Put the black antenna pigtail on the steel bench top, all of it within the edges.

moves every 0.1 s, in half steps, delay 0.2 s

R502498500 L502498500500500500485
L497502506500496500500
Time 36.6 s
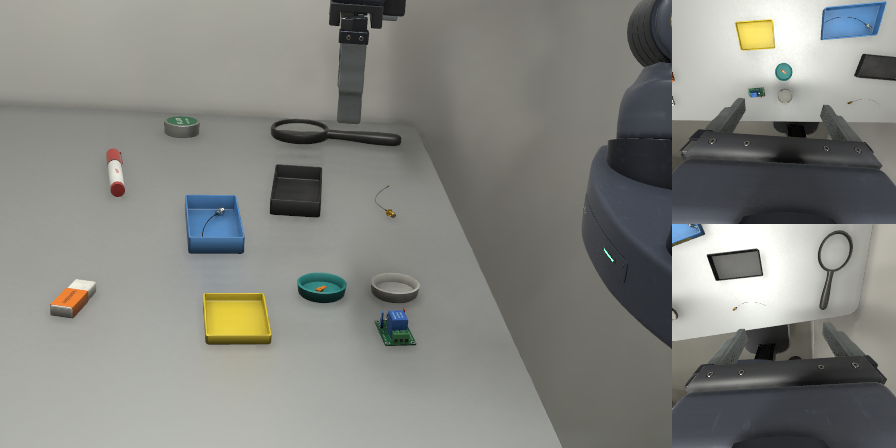C522 R517569604500600500500500600110e589490627 L505574507500600500500500600110e575492481

L489508516500490500471
L476514530500480500500
L466520542500470500470
L460526549500466502500
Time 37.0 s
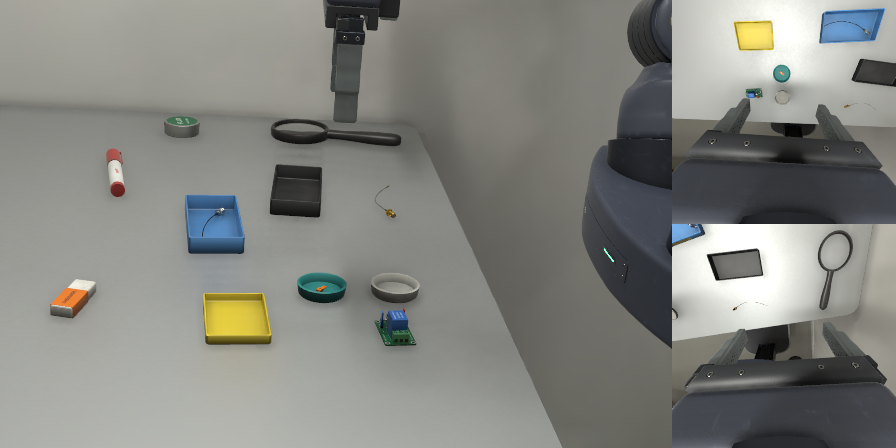C522 R517569604500600500500500600110e589490627 L503575509500600500494500600089e574493482

R502500498 L457528553500464502484
L455528555500462500500
L455526555500462500484
L457528553500462502500
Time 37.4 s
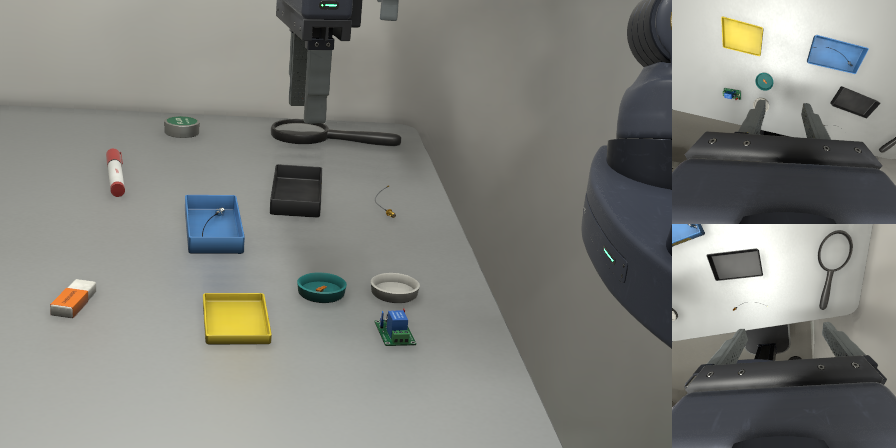C522 R517570604500600500500500600110e589490627 L494581520500600500469500595052e564497491

L457530553502464502484
L457532553502464502500
L457534553500462500500
L458536551500462500500
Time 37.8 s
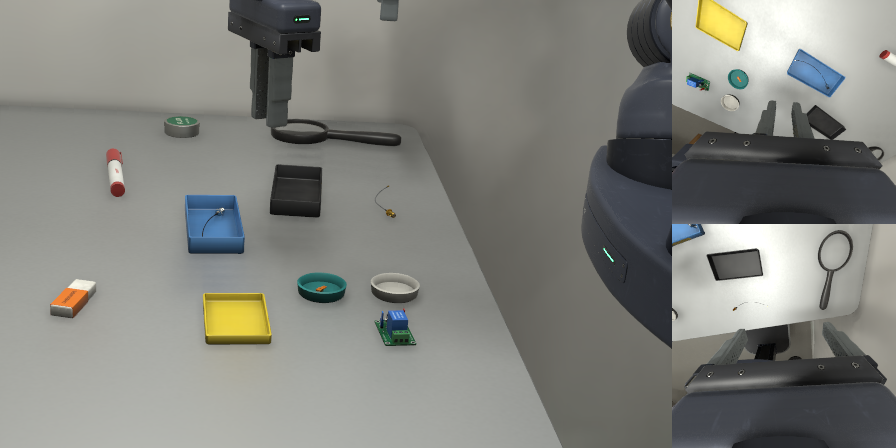C522 R517570604500600500500500600110e589490627 L484587532500600500444500583022e554504501

L460538547502464502500
L463540546502466502500
L466540542500466502500
L474536532500472500500
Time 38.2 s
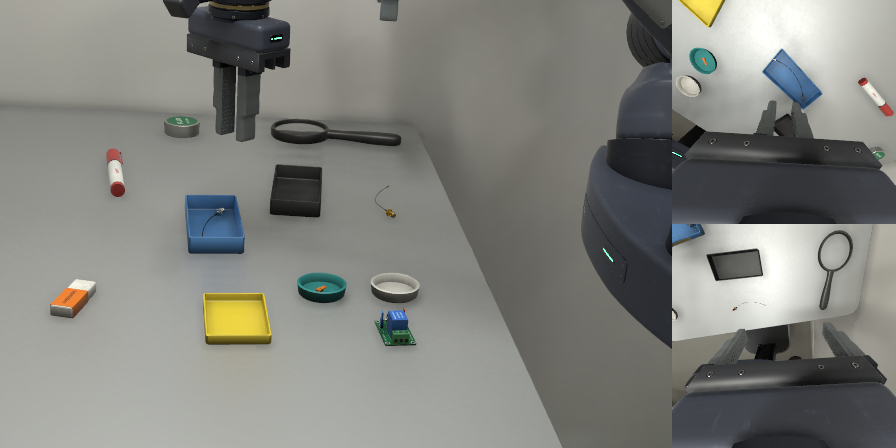C522 R517570604500600500500500600110e589490627 L475595543500600500423500564022e545515512

L484526519500482500500
L492514511502490502500
L497504504
hold
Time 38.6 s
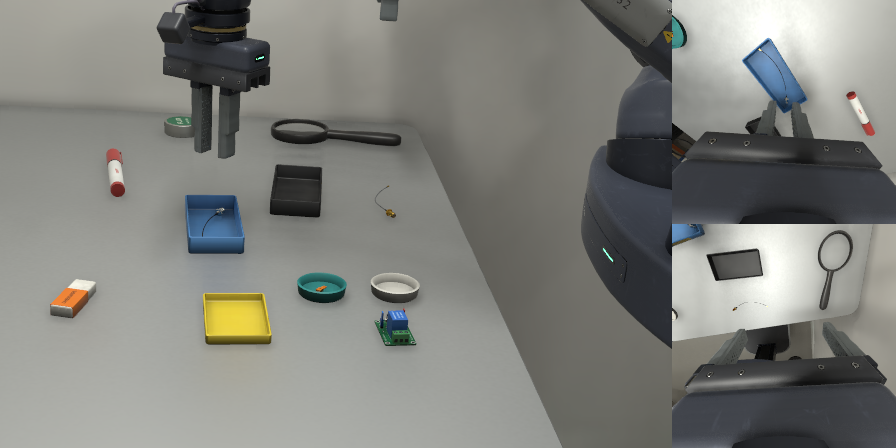C522 R517570604500600500500500600110e589490627 L469603549501600500413501549022e540525519

L502498498500500500500
hold
L502500498500500500494
L502506500
L504516503500502500500
L505530507500504500500
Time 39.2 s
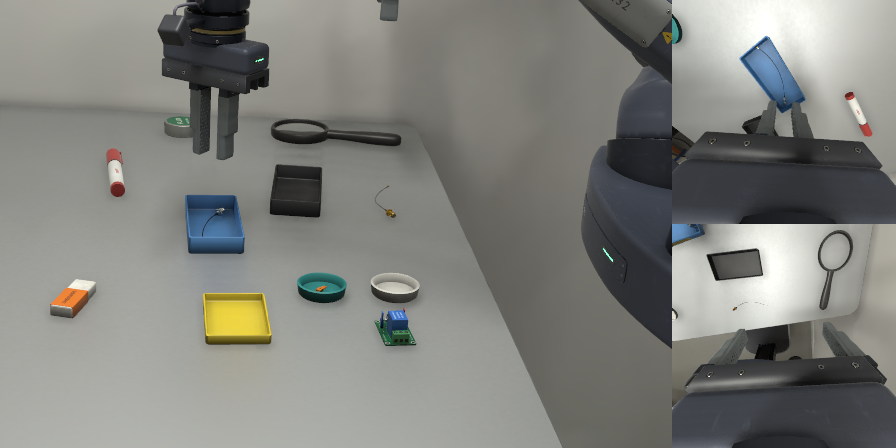C522 R517570604500600500500500600110e589490627 L469603549500600500412500548022e539526520

L504542509500506500500
L504548509
L504550509500504500500
L505540507
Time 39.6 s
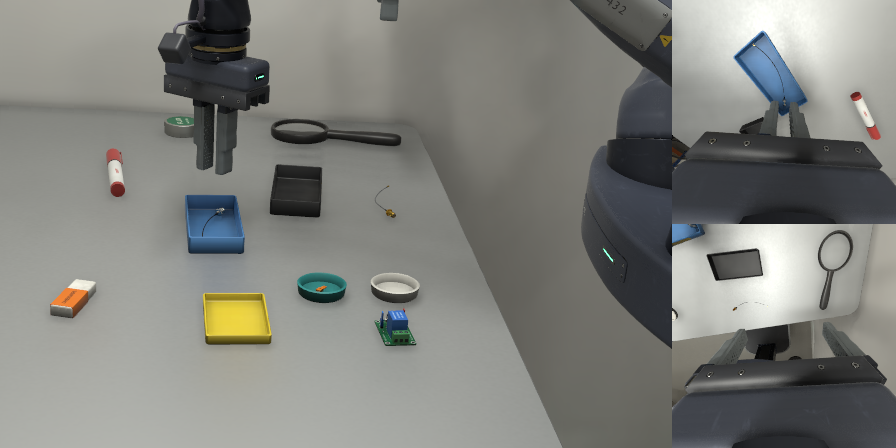C522 R517570604500600500500500600110e589490627 L469609551500600500414500550016e538528521

L505528505
L504520503
L502518500
L502518500
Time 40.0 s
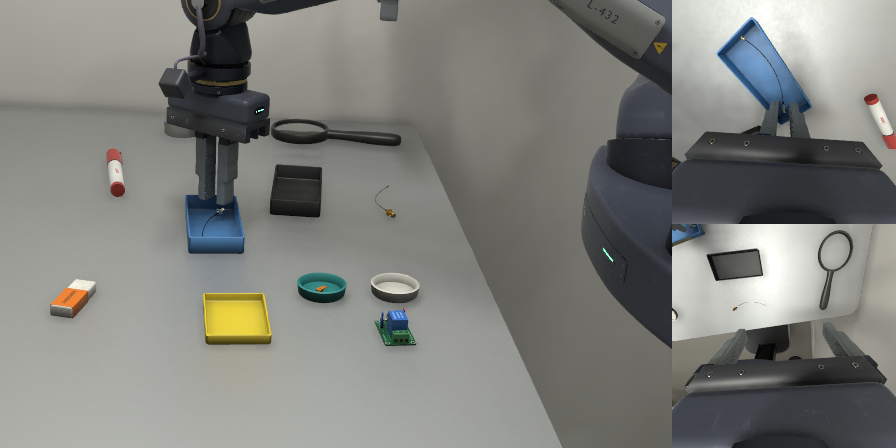C522 R517570604500600500500500600110e589490627 L470618553500600500415500552016e537532523

L504514503
L504508501
hold
hold
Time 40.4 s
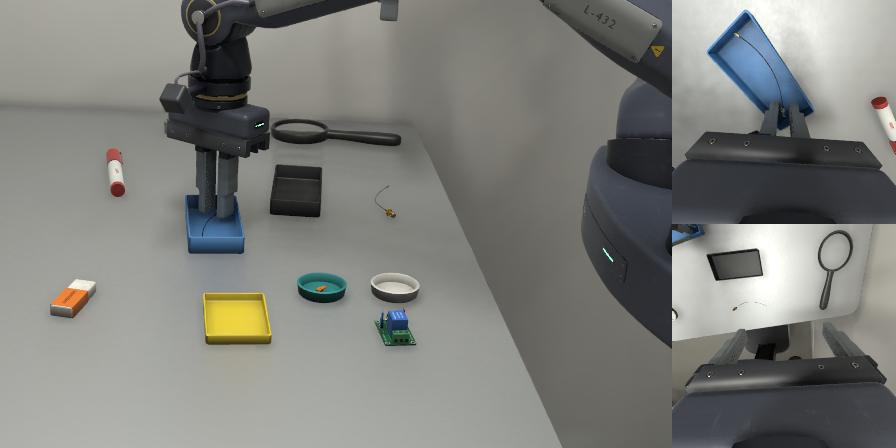C522 R517570604500600500500500600110e589490627 L470622553500600500415500552016e536534523

L502498500500502500484
hold
hold
hold
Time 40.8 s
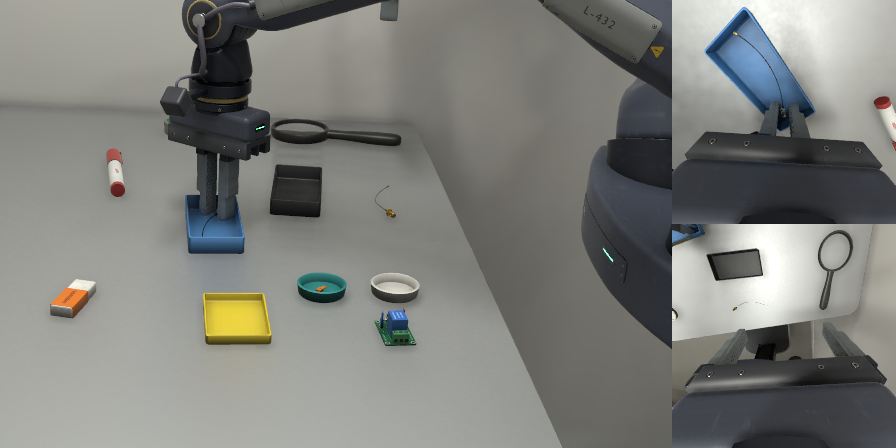C522 R517570604500600500500500600110e589490627 L470623554500600500415501553016e536534523

hold
hold
hold
hold
hold
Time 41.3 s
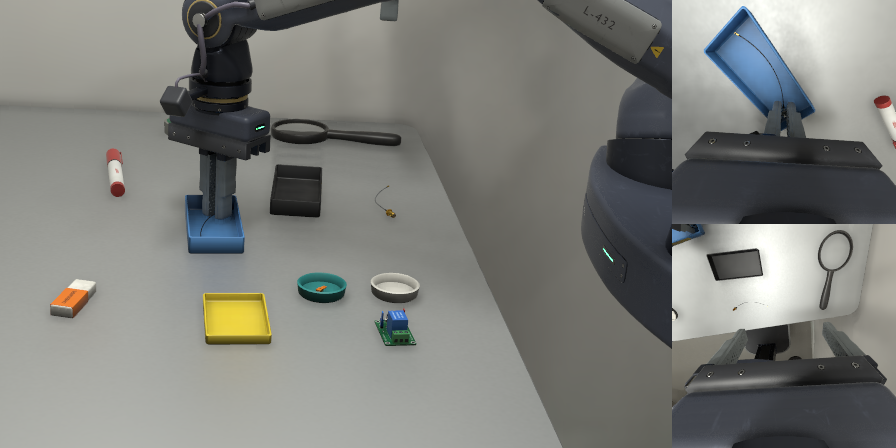C522 R517570604500600500500500600110e589490627 L470623554501600500415501553008e536534523

hold
L503498496
hold
L503496496
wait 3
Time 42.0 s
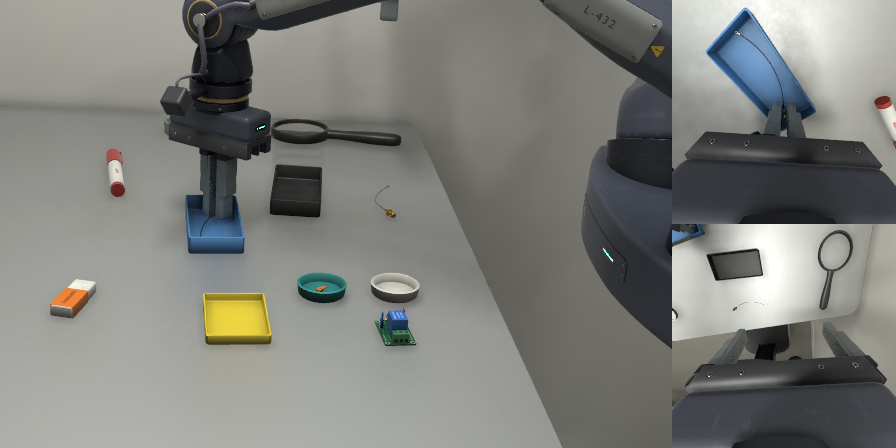C522 R517570604500600500500500600110e589490627 L470622553501600500415501553008e536534523

L502486498
L502470498
L502454498
L502446498
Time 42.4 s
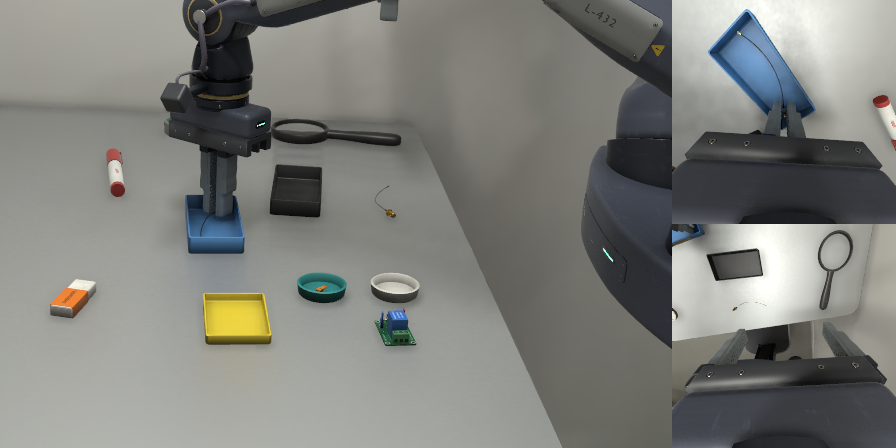C522 R517570604500600500500500600110e589490627 L470621553500600500415501553008e536533523

L502454498
L502468498
L502484498
hold
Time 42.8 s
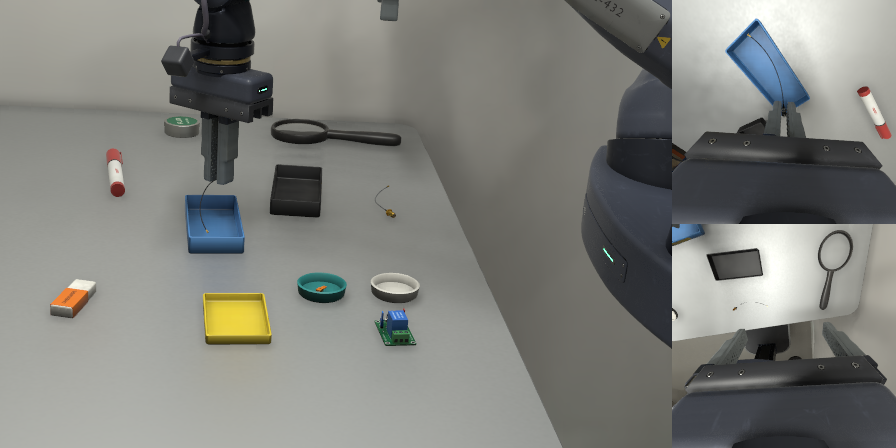C522 R517570604500600500500500600110e589490627 L471611553500600500415501553008e538529522

hold
hold
hold
L499498486
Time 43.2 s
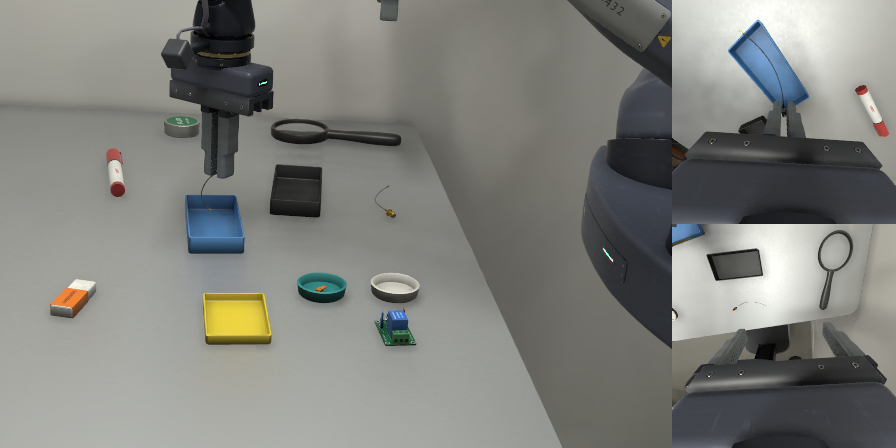C522 R517570604500600500500500600110e589490627 L470610553501600500415501553008e539528522

L495498471
L489498449
L486500434
L483500419
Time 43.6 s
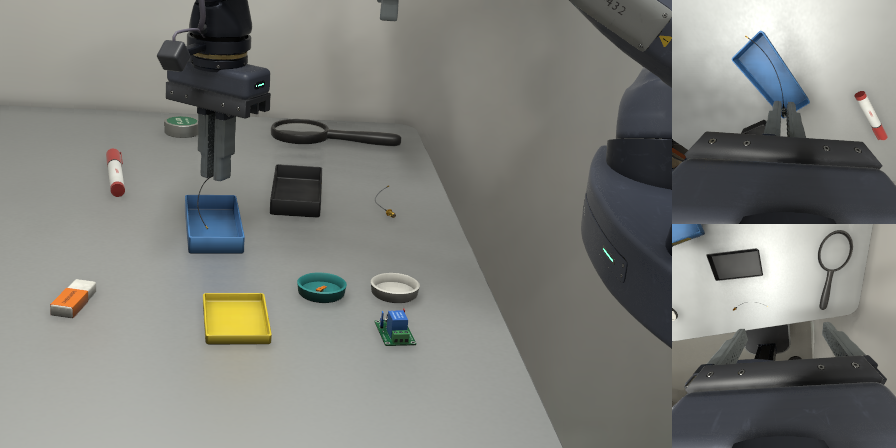C522 R517570604500600500500500600110e589490627 L470610549500600500415501553008e538528521

L481498415502500502500
L482498413
L480498413
L480504415
